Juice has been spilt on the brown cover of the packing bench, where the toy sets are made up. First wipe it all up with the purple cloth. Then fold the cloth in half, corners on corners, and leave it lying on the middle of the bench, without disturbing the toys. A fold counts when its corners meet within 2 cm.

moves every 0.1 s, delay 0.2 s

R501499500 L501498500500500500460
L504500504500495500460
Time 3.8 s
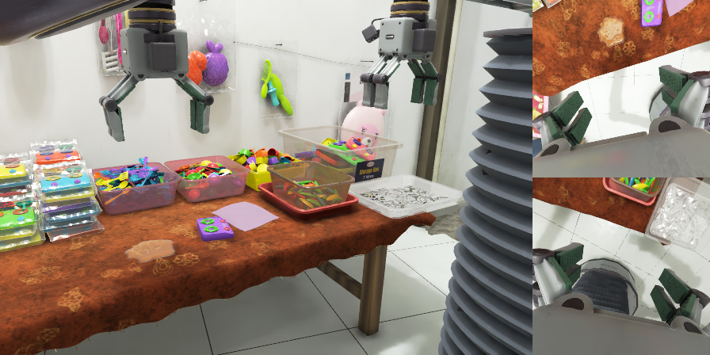C517 R562517440500600500587500549112e661469452 L461525401500600500587500549112e477478303

L509502511501487500460
L512504516501483501460
L513505518500482501460
L513506518500481500467
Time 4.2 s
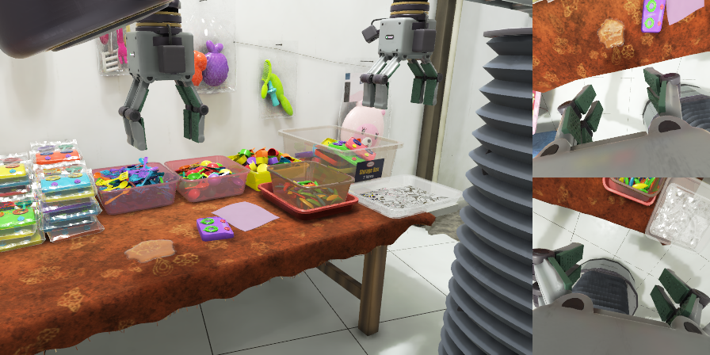C517 R562517440500600500587500549112e661469452 L464526406500600501578500563059e478480307

L512507517500481500500
R501498499 L513508517500482500500
L513508518500482500500
L513508518501482500500
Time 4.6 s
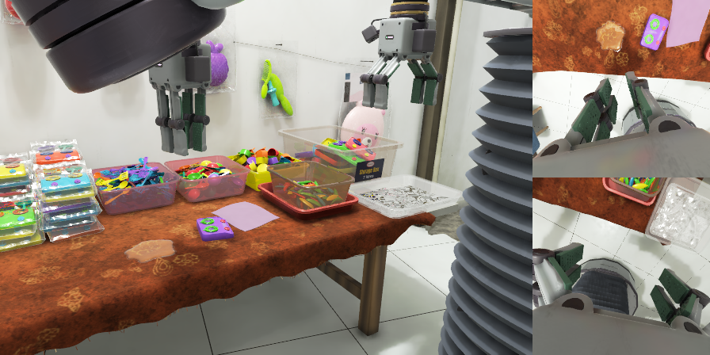C517 R562517440500600500587500549112e661469452 L469530413500600500559500580026e479484313

L513509518501482500500
L513510518500481501500
L514510518500481501500
L514511518501482500500
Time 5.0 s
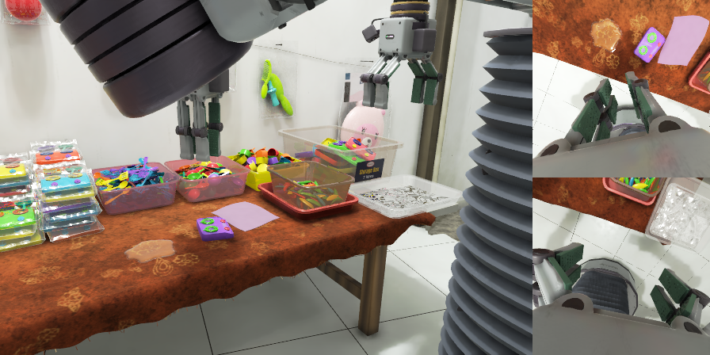C517 R562517440500600500587500549112e661469452 L475535422500600500531500595026e484489323

L513512519501482500500
L513513519500482500500
L514513519500482500500e512505521
L514514519501482501500
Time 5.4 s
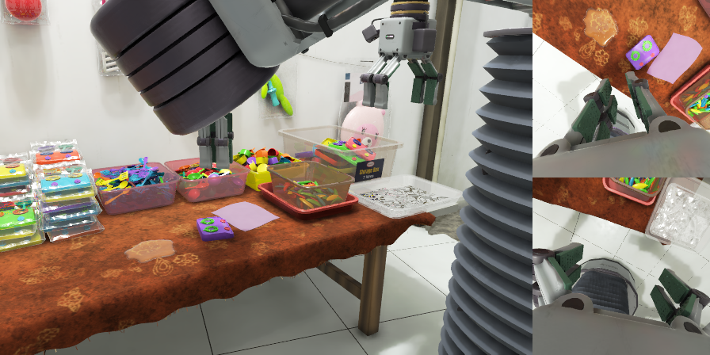C517 R562517440500600500587500549112e661469452 L480541430500600500503500600026e489493331

L514514519501482501500
L515517520500481500500
L515517521500481500500
L515518521501482500500
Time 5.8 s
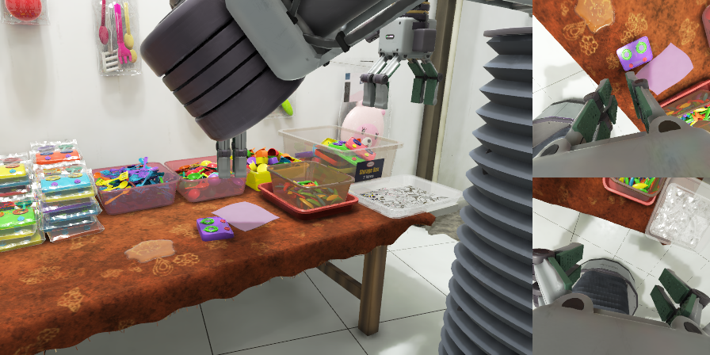C517 R562517440500600500587500549112e661469452 L486549439500600500474500597026e495496340

L515520521501482500500
L515522521501482501500
L516525523501482501500
L516528523500482500500
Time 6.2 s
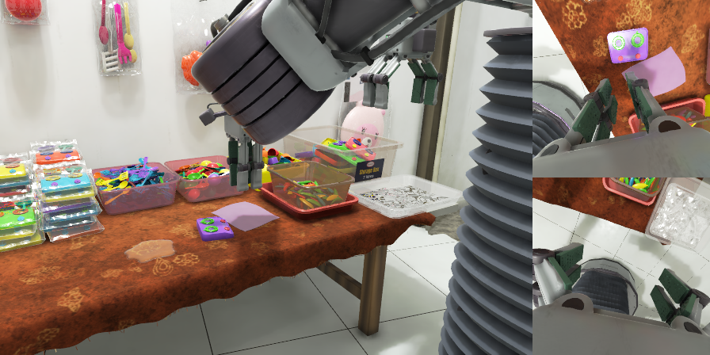C517 R562517440500600500587500549112e661469452 L492559449500600500448500586026e504499349

L516530523500482500500
L512522517501487501500
L506509507501494501500
hold
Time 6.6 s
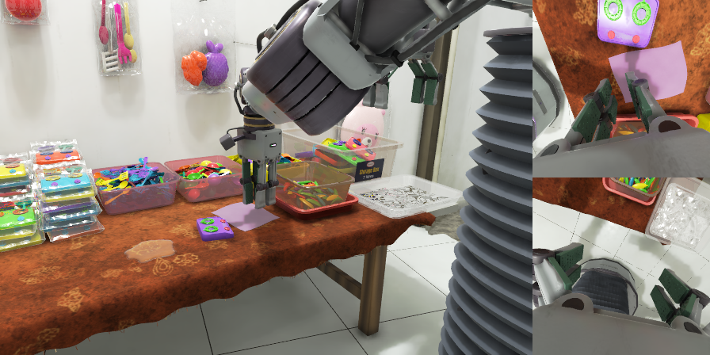C517 R562517440500600500587500549112e661469452 L499572459500600499429501570026e515498361

hold
hold
L500498499
hold
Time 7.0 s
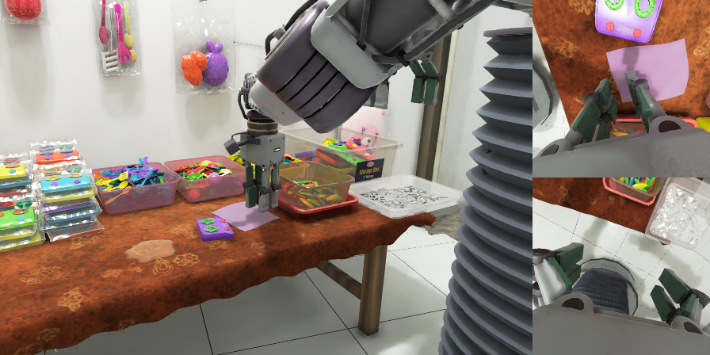C517 R562517440500600500587500549112e661469452 L499572459500600500428500569026e515498361

L500496499
hold
hold
hold
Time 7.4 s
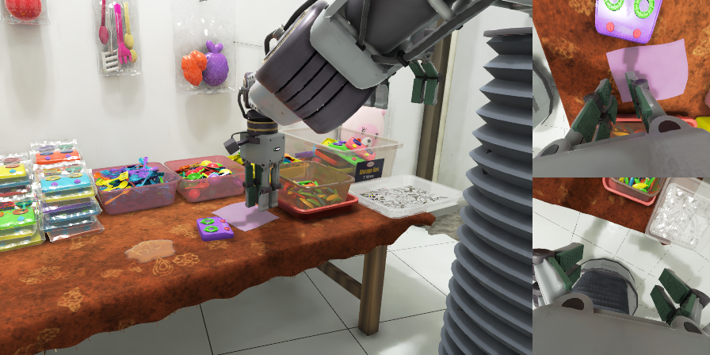C517 R562517440500600500587500549112e661469452 L499572459500600500428500569026e515498361

L499506498500501500500
L497513497500502500500
L498516497
L500514499
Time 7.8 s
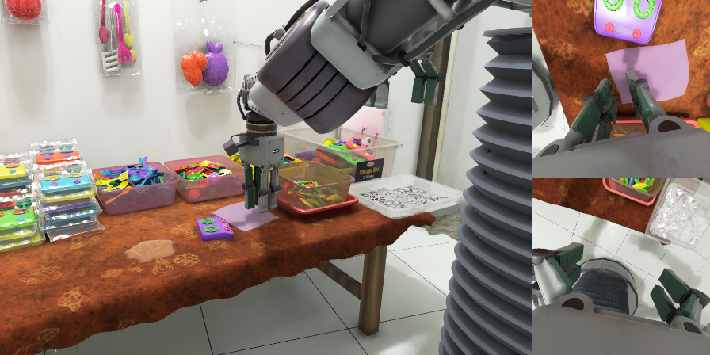C517 R562517440500600500587500549112e661469452 L498575459500600500429500570026e516498361

L501512499
L501509499
L500504499
hold
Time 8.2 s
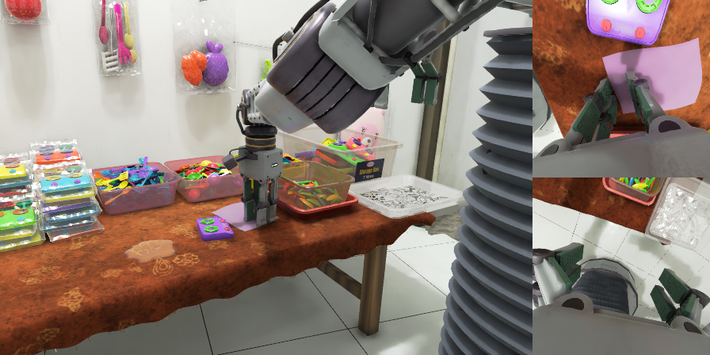C517 R562517440500600500587500549112e661469452 L498581459500600500429500570026e518498363

hold
L500502498500501500490
L500503498500501500490
L501503498500500500490
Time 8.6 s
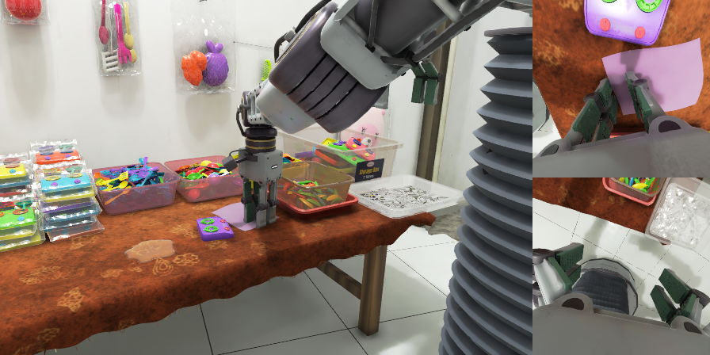C517 R562517440500600500587500549112e661469452 L498581459500600500429499571025e518498363

L502503498499500500491
L502503497499500499492
L501502497499500499495
hold
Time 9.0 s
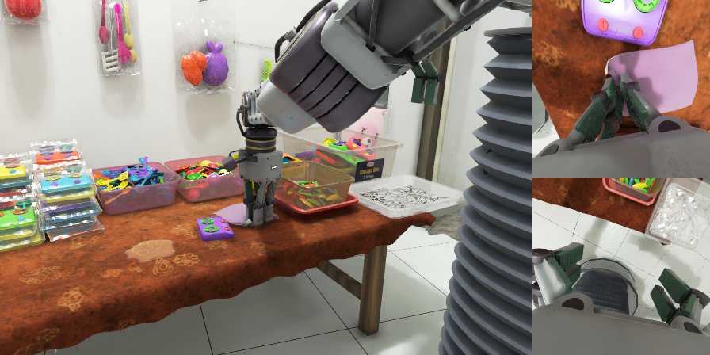C517 R562517440500600500587500549112e661469452 L498581459499600501429499571007e519498363

hold
hold
hold
L501491498
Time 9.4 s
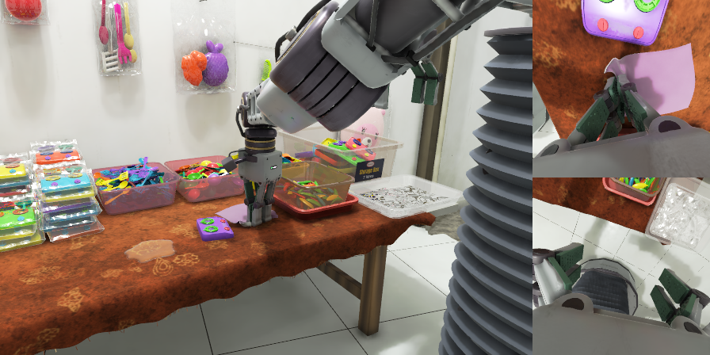C517 R562517440500600500587500549112e661469452 L497581459500600500429500571002e519498364

L500481498e492497497
L499474501e491493499
L497473502
L497473504500500500500
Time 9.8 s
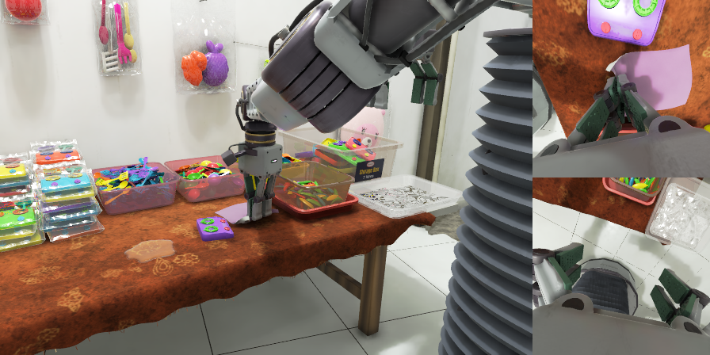C517 R562517440500600500587500549112e661469452 L497576459500600500429500571002e517498362

L495472505
L494468507
L491465507
L489461506
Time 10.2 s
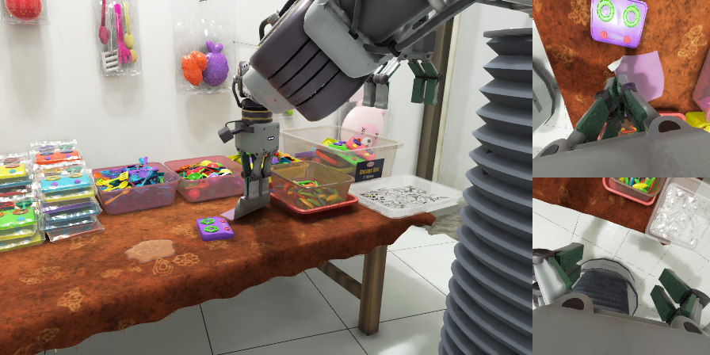C517 R562517440500600500587500549112e661469452 L495563462500600500429500571002e513494363

L487460504
L480462499
L473469494500501500500
L464481491
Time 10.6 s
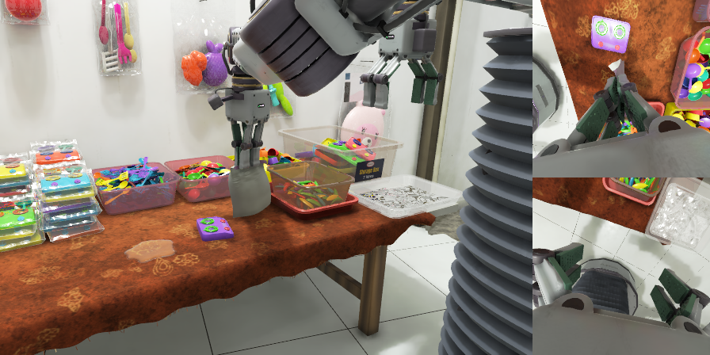C517 R562517440500600500587500549112e661469452 L488547464500600500429500571002e510487365

L458491490500502500500
L454496488500502500500
L455497487501502501500
L455497486503502503500
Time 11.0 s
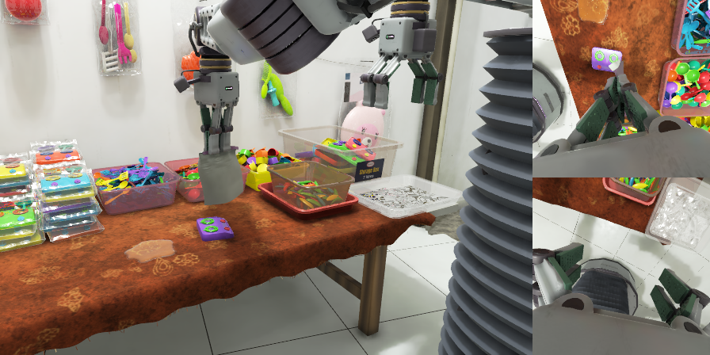C517 R562517440500600500587500549112e661469452 L470542459500600500431500573002e505481365

L455497487505502505500e486492492
L455499487506502506500
L455500487507501506500
L459503488507501506500
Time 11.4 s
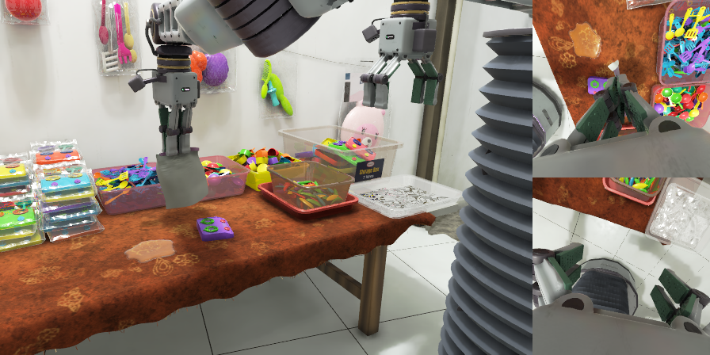C517 R562517440500600500587500549112e661469452 L450542454494600506434492575002e499478360

L463505489507501507500
L468507490507501506500
L472506491507500506500
L485502495
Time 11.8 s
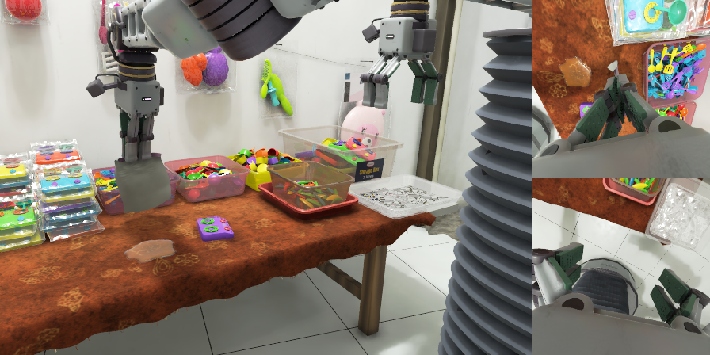C517 R562517440500600500587500549112e661469452 L433544449486598517436478574002e495480354

hold
hold
hold
hold
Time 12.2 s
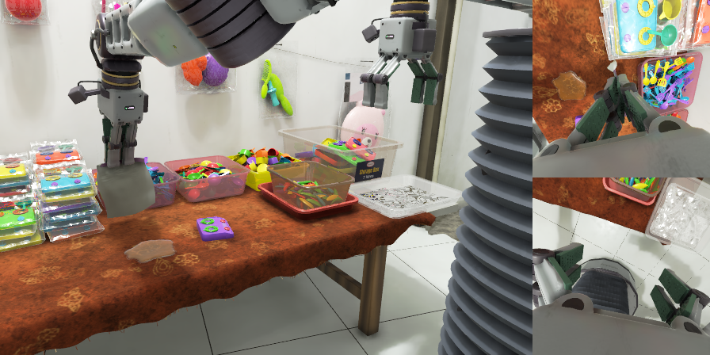C517 R562517440500600500587500549112e661469452 L428545448483596520437474573002e494481352

L501498499
hold
hold
hold
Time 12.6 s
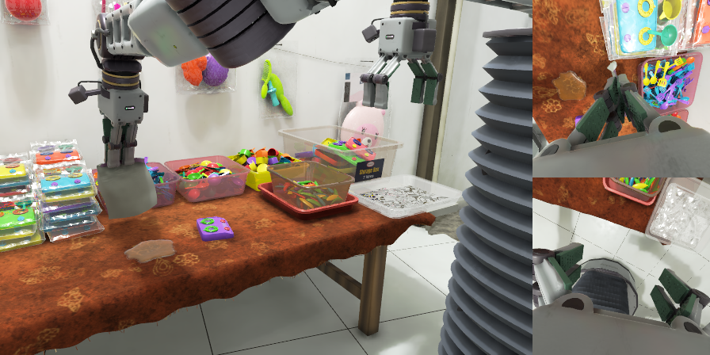C517 R562517440500600500587500549112e661469452 L428546448483596520437474573002e494481352

hold
hold
hold
hold
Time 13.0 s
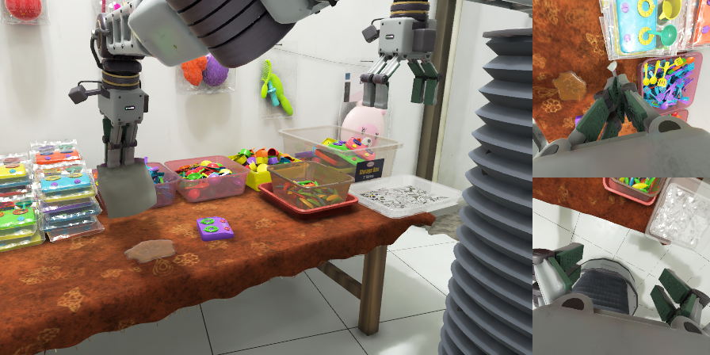C517 R562517440500600500587500549112e661469452 L428546448483596520437474573002e494481352

hold
hold
L504507495499500499500
L508516491498500498500
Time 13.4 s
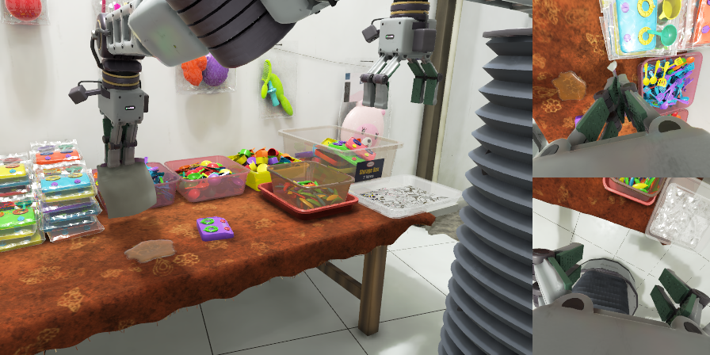C517 R562517440500600500587500549112e661469452 L428546448483596520437474573002e494481352

L511517488496500497500
L512512486494500495500
L514508485494500494500
L514508484494500495500
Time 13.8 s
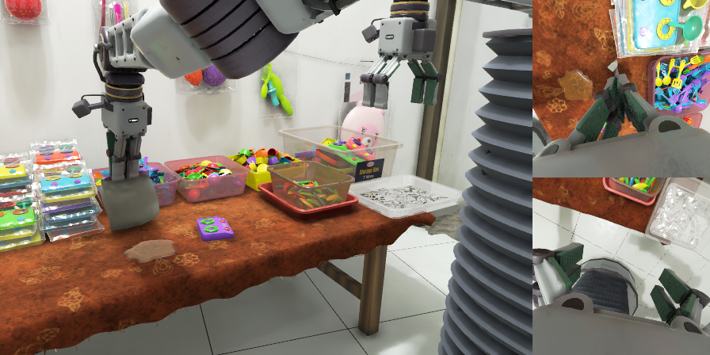C517 R562517440500600500587500549112e661469452 L432553443488598514436482574002e495483352

L514509483493500495500
L514510484493500495500
L513512485494500495500
L513513485495500496500
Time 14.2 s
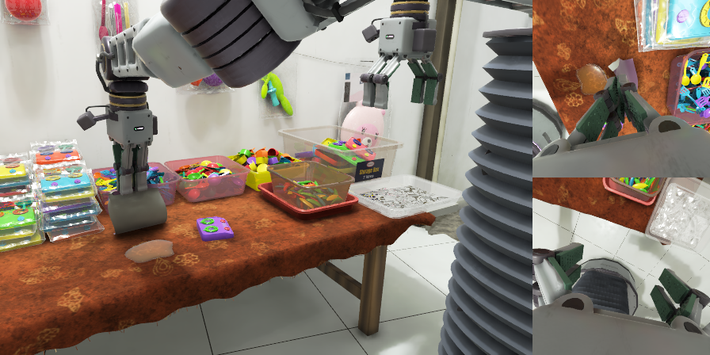C517 R562517440500600500587500549112e661469452 L437557437495600506435492575002e495485350

L513514485
L512516485499500499500e497512485
L511517486e497510486
L511516487e500511487
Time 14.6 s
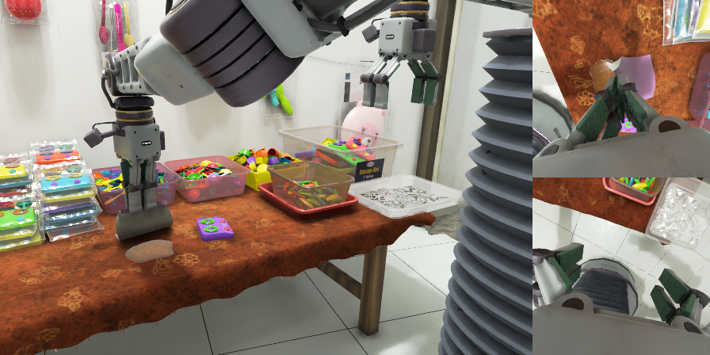C517 R562517440500600500587500549112e661470452 L443565430499600500435500576002e494491345

L512515487
L511514488
L508513490
L506512493
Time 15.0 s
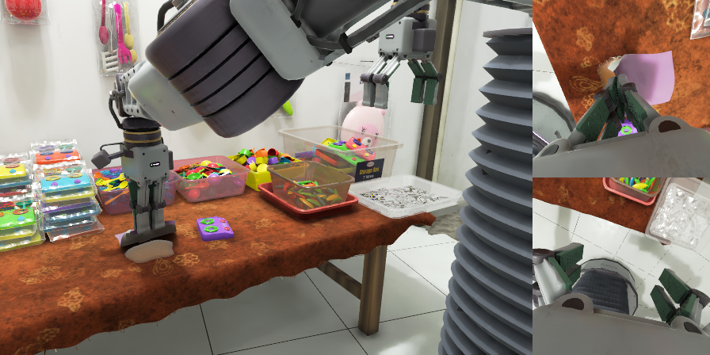C517 R562517440500600500587500549112e661469452 L447572426500600500435500576002e494495339

L504511496
L502510499
L500508501
L500506501
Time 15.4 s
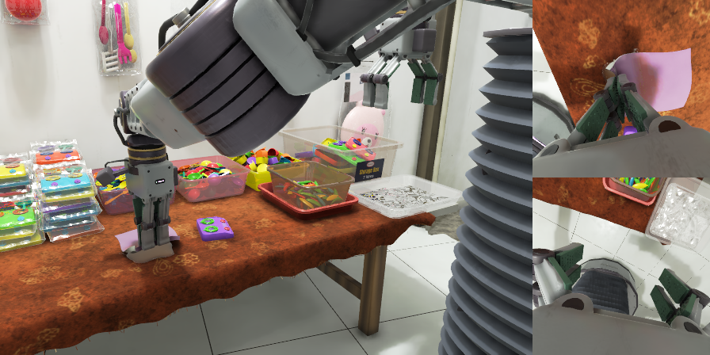C517 R562517440500600500587500549112e661469452 L449578423500600500435500576002e494498336

hold
hold
L501498499
hold
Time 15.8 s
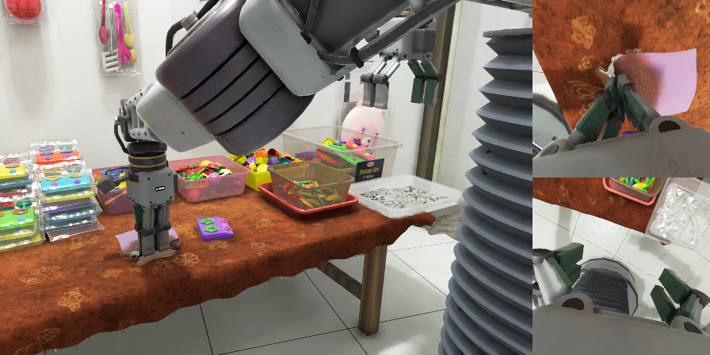C517 R562517440500600500587500549112e661469452 L449581424500600500435500576002e496498338

hold
hold
L501497499
L501496499
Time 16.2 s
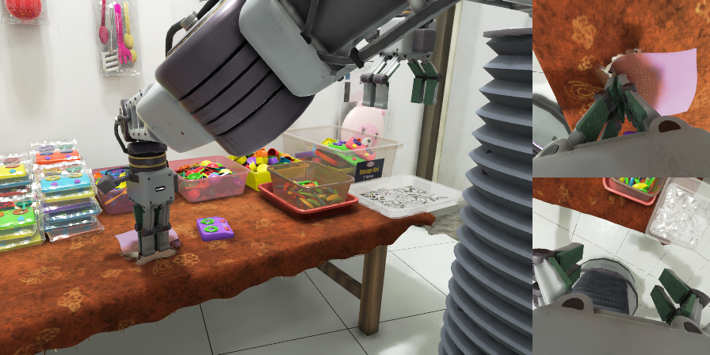C517 R562517440500600500587500549112e661469452 L449581424500600500435500576002e496498338

L501496498
L502496497
L502497496
L503497497
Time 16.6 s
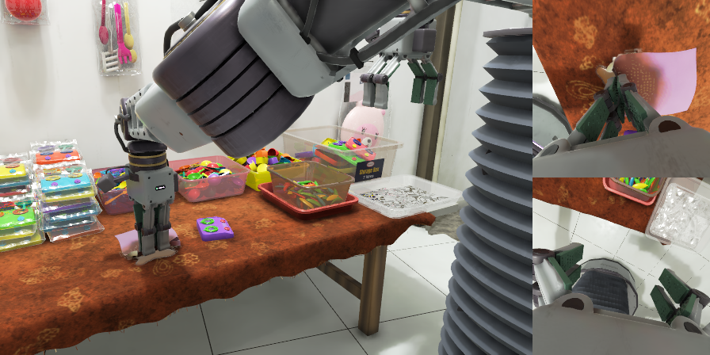C517 R562517440500600500587500549112e661469452 L449580423500600500435500576002e495499336

L503497497
L503497496
L503498496
L502498496
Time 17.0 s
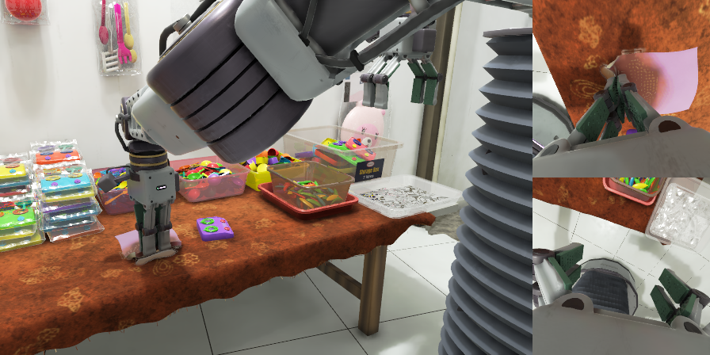C517 R562517440500600500587500549112e661469452 L450580422500600500435500576002e495499334

L502498496
L503498496
L503498496
L503498496
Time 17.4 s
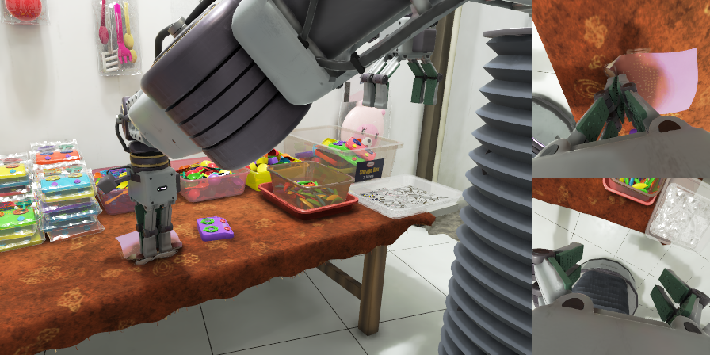C517 R562517440500600500587500549112e661469452 L451580420500600500435500576002e494500332

L503498496
L503498495
L503498495
L503498495
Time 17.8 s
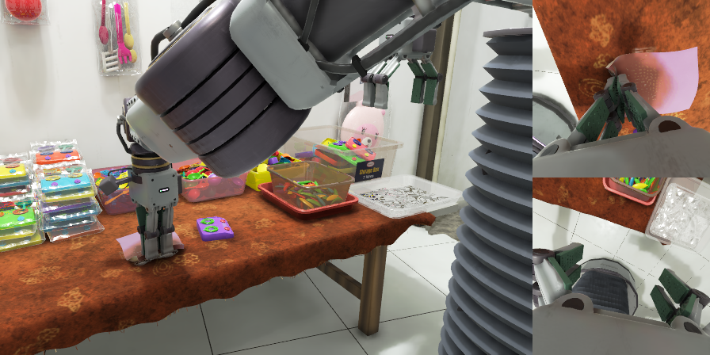C517 R562517440500600500587500549112e661469452 L452580419500600500435500576002e494501330

L503498496
L503498496
L502498496
L502498495
